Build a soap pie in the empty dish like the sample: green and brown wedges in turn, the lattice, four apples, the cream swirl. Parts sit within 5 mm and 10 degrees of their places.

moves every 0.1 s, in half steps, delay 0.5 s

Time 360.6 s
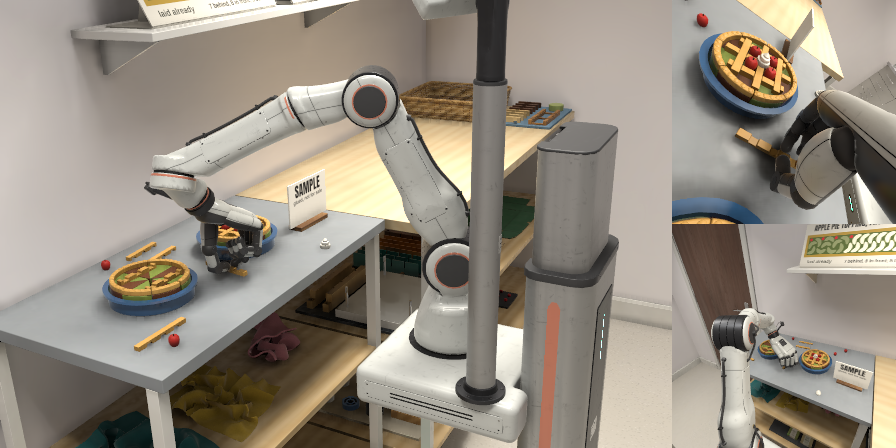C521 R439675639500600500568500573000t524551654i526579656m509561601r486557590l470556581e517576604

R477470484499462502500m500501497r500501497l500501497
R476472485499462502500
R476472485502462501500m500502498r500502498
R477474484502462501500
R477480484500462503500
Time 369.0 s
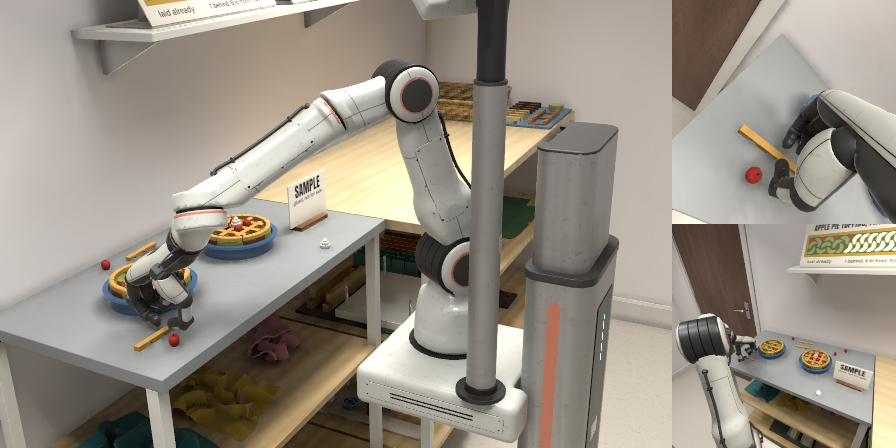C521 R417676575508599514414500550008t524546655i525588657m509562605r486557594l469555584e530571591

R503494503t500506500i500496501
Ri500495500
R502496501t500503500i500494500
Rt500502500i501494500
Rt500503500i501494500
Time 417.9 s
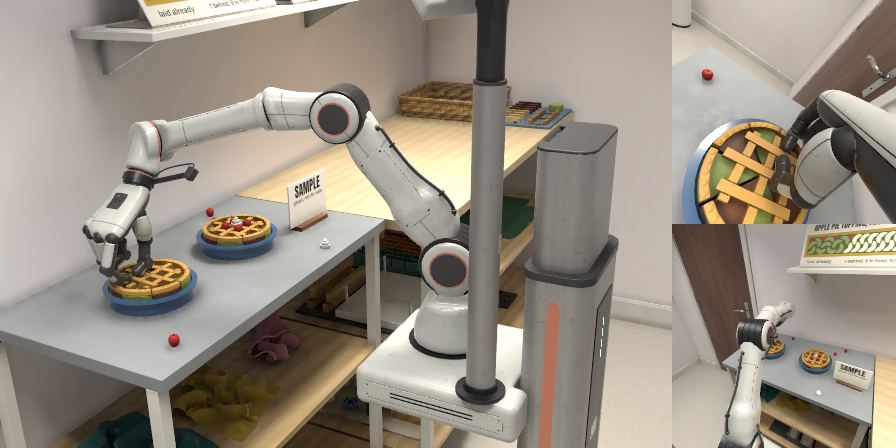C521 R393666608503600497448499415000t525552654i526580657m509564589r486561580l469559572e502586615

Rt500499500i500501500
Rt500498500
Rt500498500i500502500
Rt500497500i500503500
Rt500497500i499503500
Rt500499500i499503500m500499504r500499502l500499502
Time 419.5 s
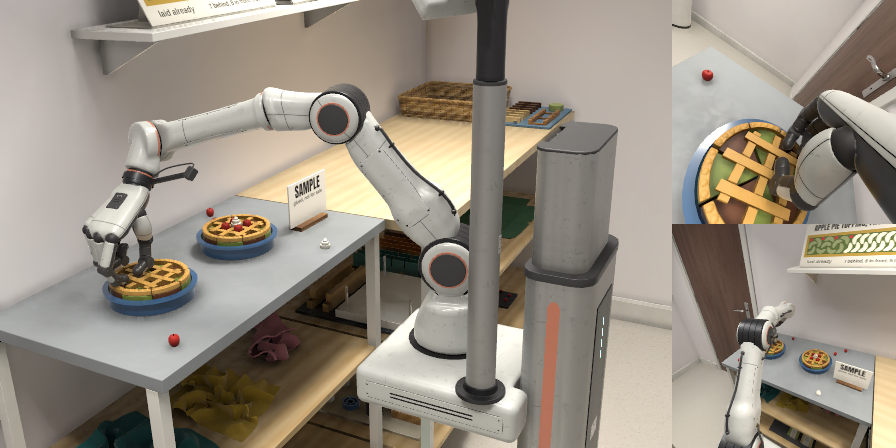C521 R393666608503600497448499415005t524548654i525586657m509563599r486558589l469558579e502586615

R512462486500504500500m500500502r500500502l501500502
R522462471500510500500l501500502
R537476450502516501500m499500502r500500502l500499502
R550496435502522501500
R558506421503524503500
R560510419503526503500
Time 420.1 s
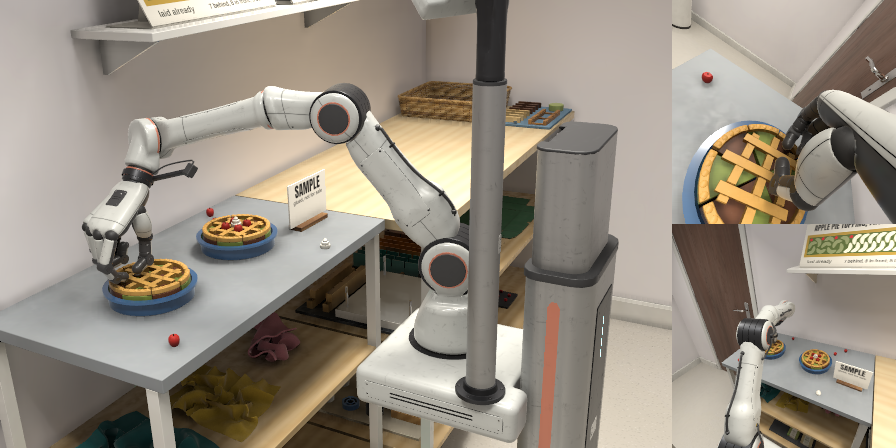C521 R393664608503600497448499415004t524548654i525586657m509561603r486557591l469556582e502585614

R560514419502526501500
R558518421502524501500
R557518422502524501500
R553516427502522501500
R546514439500518503500
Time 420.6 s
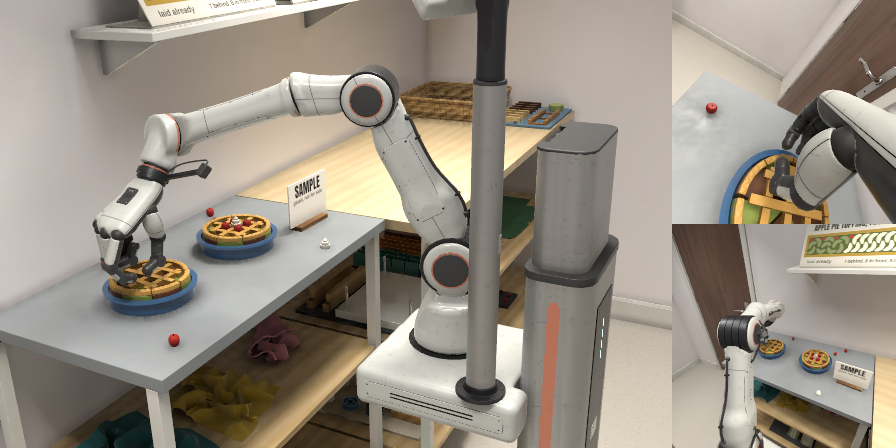C521 R403660593502600498434500424004t524548654i525586657m509561605r486557594l469555584e519575606

R535510451500516503500
R527506465502512501500
R519504474500506500500
R510502488500502500500
hold
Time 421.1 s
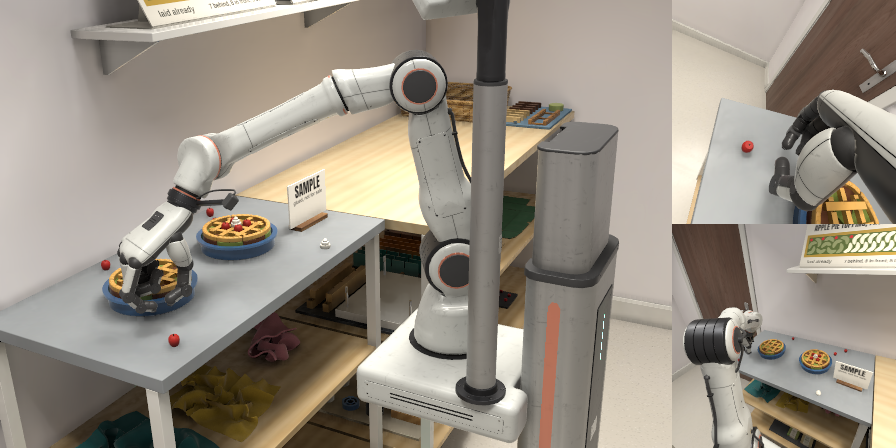C521 R417665571501600500418501442004t524548654i525586657m508561605r486557594l469555585e538569600

hold
hold
R499508502t500494501i499505500
R497516503t500492501i499507500
R497520503t500493500
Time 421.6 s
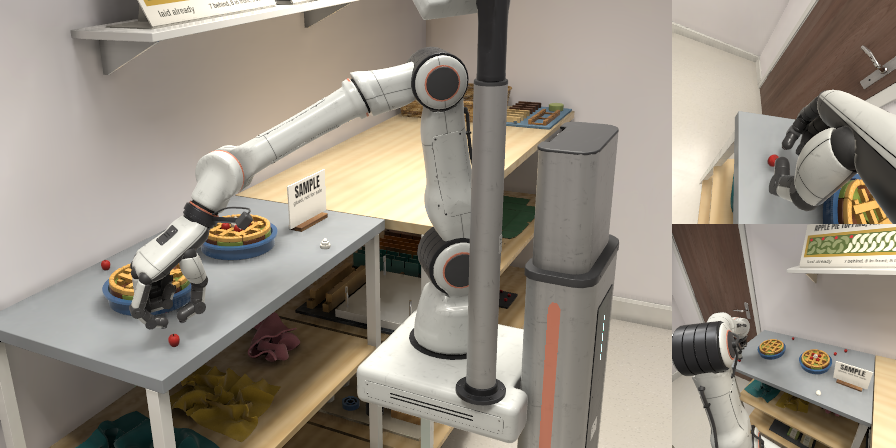C521 R423668562500600500413500450004t524548654i525586657m508561605r486557594l469555585e545568599

R499520502
R499520502
R502520501
R503518503
R502514501
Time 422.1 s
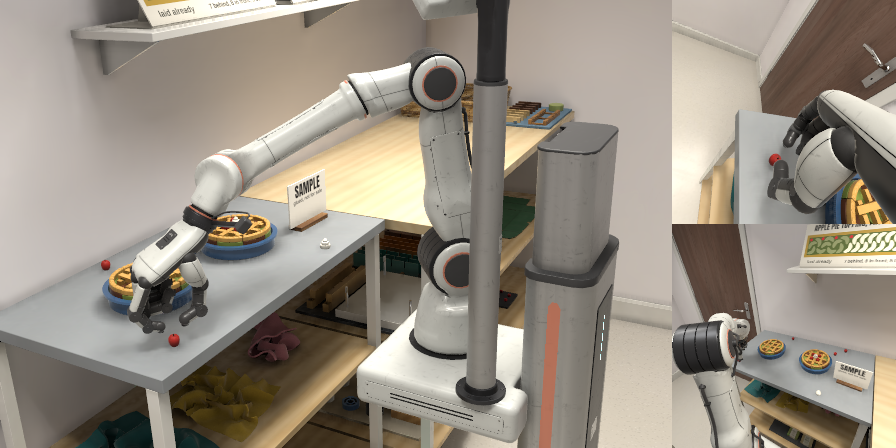C521 R423670562500600500413500450013t524542655i525592657m508561605r486557594l469555585e544568599

R502506501
hold
hold
Rt500507500i500495500
hold
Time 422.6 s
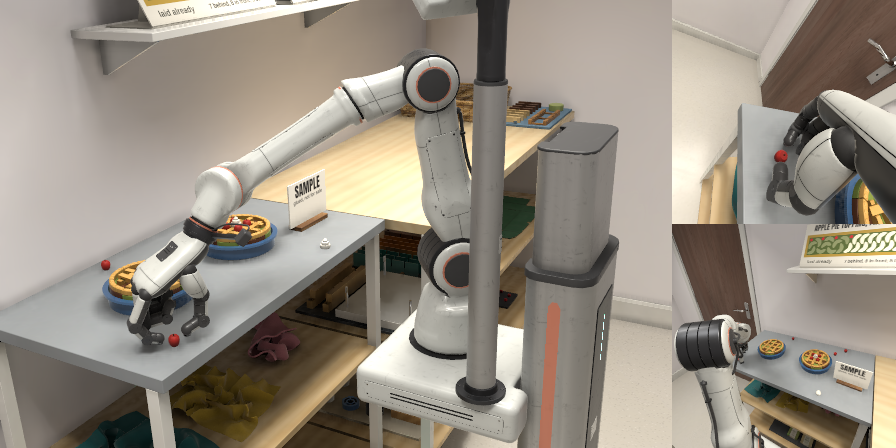C521 R422676562500600500413500450016t524540654i524593657m508561605r486557594l469555585e541568598

Ri501494500
Ri501494499
Ri501494499
Rt500501500i500495500
Rt500503500i500495500
Rt500500499i500499499
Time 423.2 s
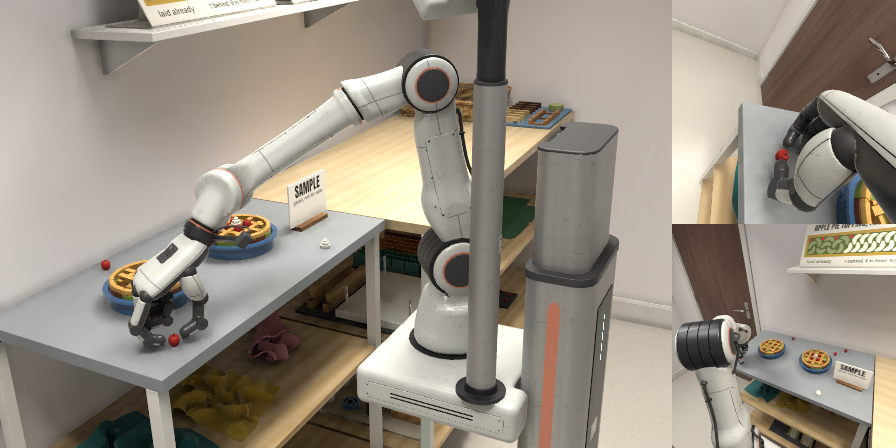C521 R422676562500600500413500450009t524545655i525590657m508561605r486557594l469555585e541568598

Rt500502498i500497497m500501498r500500497l501501498
Rt501504498i501495497m501500495r500500496l501501496
Rr500500496
Rt501506498i501495498m500500495r500500496l501501496
Rt500504499i500497499m500500495r500500496l501501497
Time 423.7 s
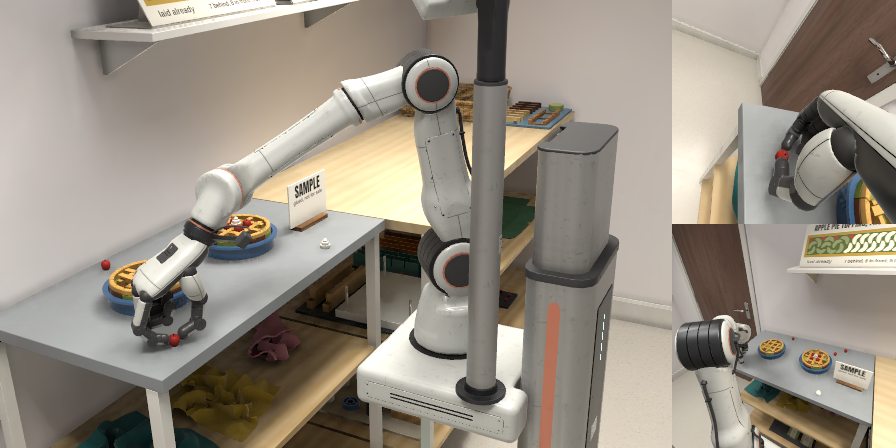C521 R422676562500600500413500450004t524547655i525584657m508561605r486557594l469555585e541568598

Rt500502500i500498500m500500496r500501496l501501497
Rm500501496r500501496l500501497
R502492501t500503499i500497499
R502480501t500504499i501496498m500501497r499501497l500501498
R498466512498502499500m500501497r499501497l500501498
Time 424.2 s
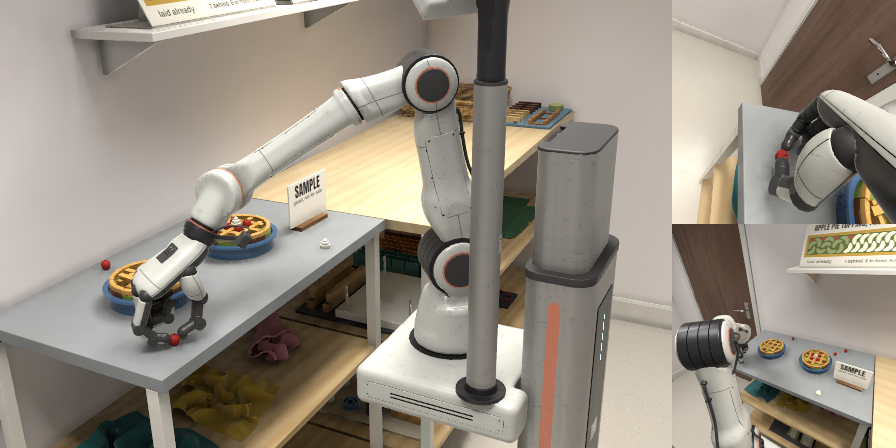C521 R422676562500600500413500450004t525547654i526583656m509562599r486557589l470556580e541568598

R491454526498504499500r500502498
R480454549500508500500i500497499m500500501
R470460574500512500500r500501501l501499501
R463466591500514500500m500499502
R459466599500514500500t500503499
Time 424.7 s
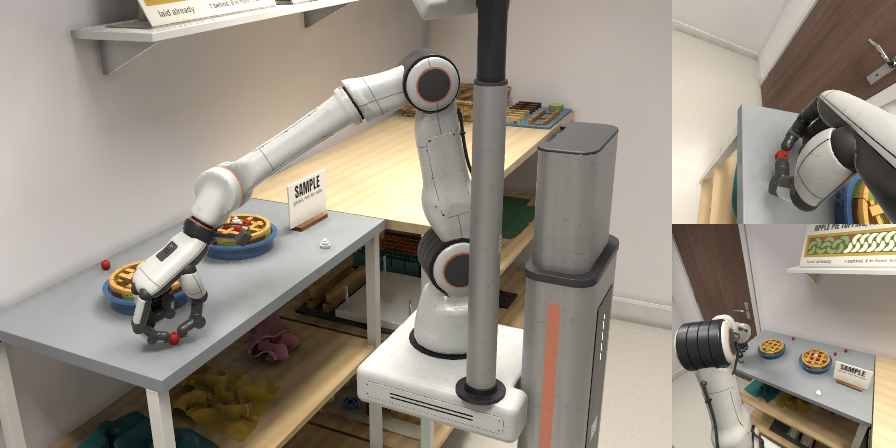C521 R422674562500600500413500450004t524547654i526583657m509563593r486558584l470558575e542568599

R460468597500514500500i501496498l500500501
R460474597503516500500t501504498
R464484590503514500500t501505498i501495498m500501498r500500498l500501499
R470496577502512501500m500501497r500501497l500501498
R477504559502510501500t500506497i501494497m500501497l500501498
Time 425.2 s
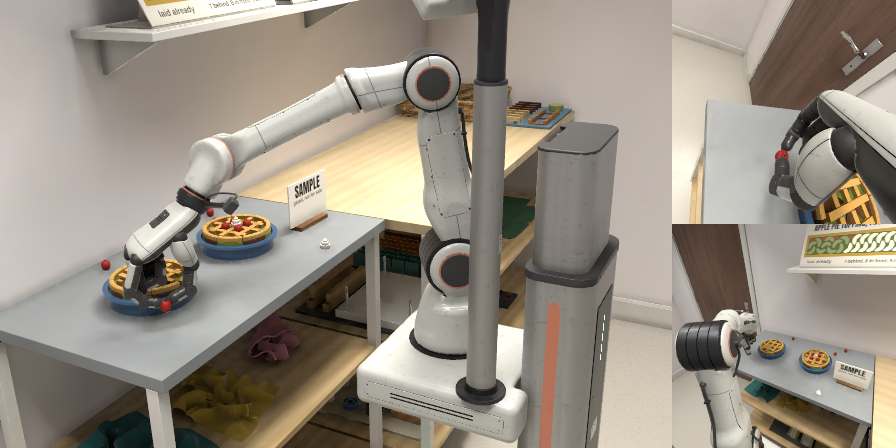C521 R416664578500600499409500458004t524548655i525583657m509563593r486560583l470558575e542568600

R484504541l500500498
R491502524502504501500r499501499
R499500510502502501500t500506498m500500499
Rt500505498i501495498
R503498500t500503499i500497499m500500501l501500501
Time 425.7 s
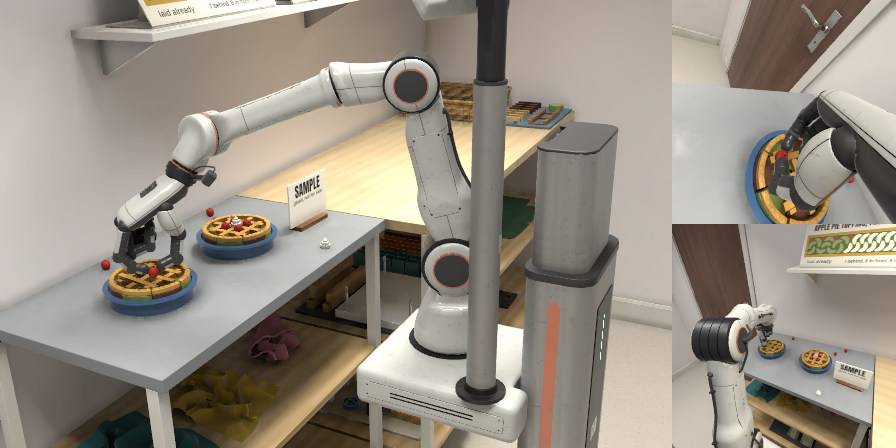C521 R406658602500600499405500470004t525548655i526583657m509563591r486560581l469559574e535570604

Rm500500503r500499502l501500502
R501502498m500499504r500498503l501499503
R500510497m500499503
R500516497
R501516498502500501500
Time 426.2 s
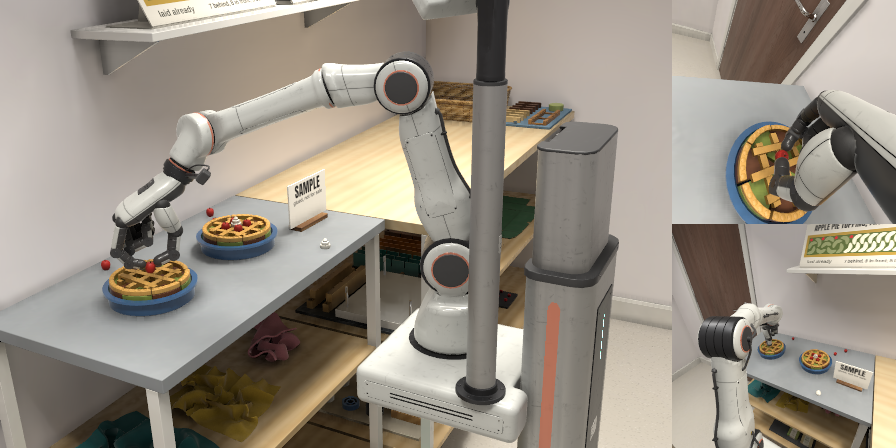C521 R403659608500600499404500473004t524548655i526583657m509564589r485561580l468559572e532570605

R501512498m500500501r500500501l501500501
R501510498
R503508500
R503506500
hold
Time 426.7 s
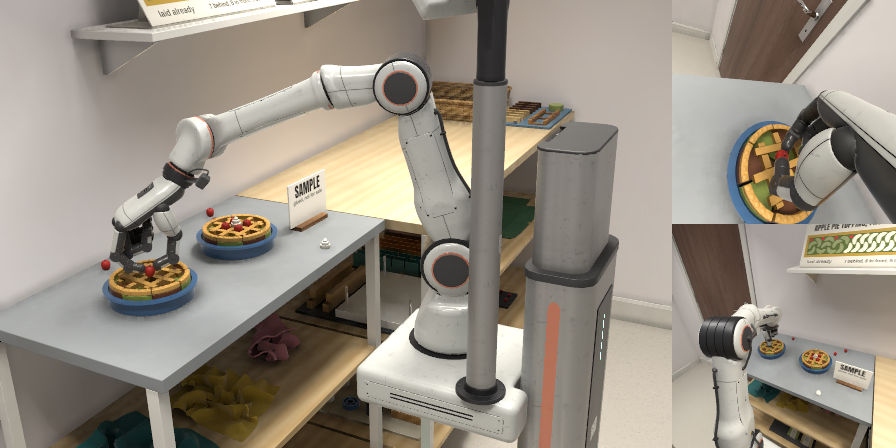C521 R403662608500600500404500473004t524548655i525583657m509563593r485559583l469558575e531571605

hold
R503500503
hold
hold
hold
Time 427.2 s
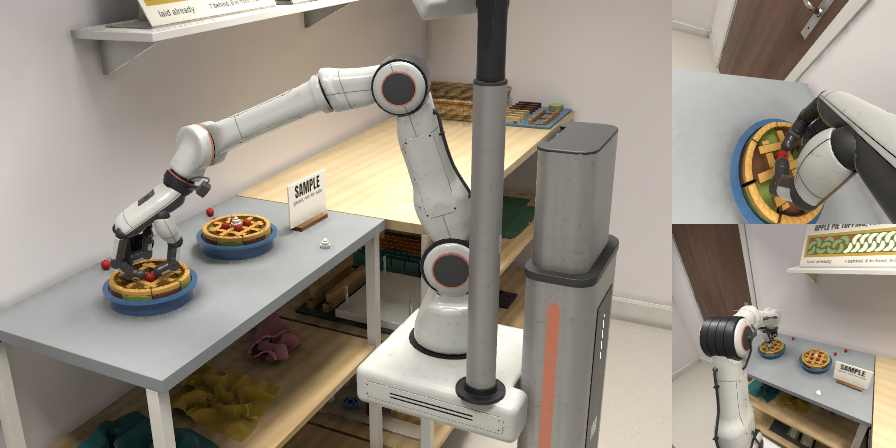C521 R402665607500600500404500473004t524548655i525583657m509562594r486560584l469558576e530571605

Rt500502499i500498499
Rt500501500i500499500
Rt500499500i500501500
Rt500498500i500502500
Rt500497500i500503500
R503498500t500497500i499504500
Rt500495500i498509500m500499504r500500503l500499502
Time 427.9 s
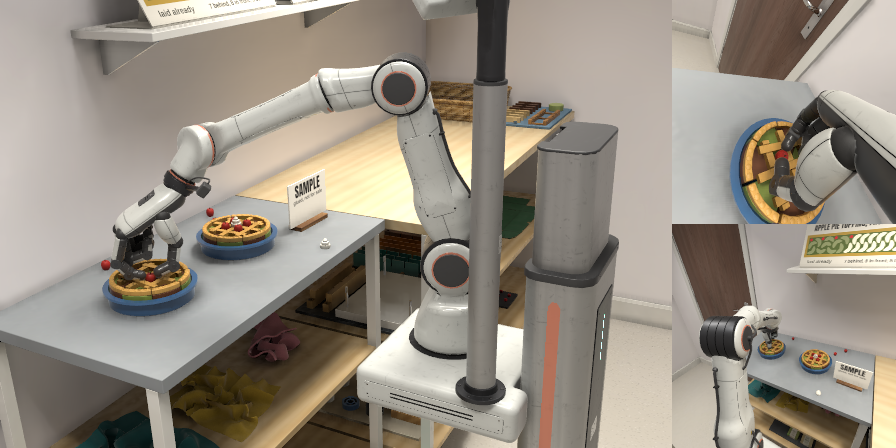C521 R402665607500600500404500473004t524548655i525583657m509562594r486560584l469558576e530571605

Rt500497500i498509500m500499507r500497505l501497504
Rt500499500i499507500m500500508r500497505l501498504
Rm499500506r500498505l501499504
hold
Ri500500501m500500502r500500503l501500503
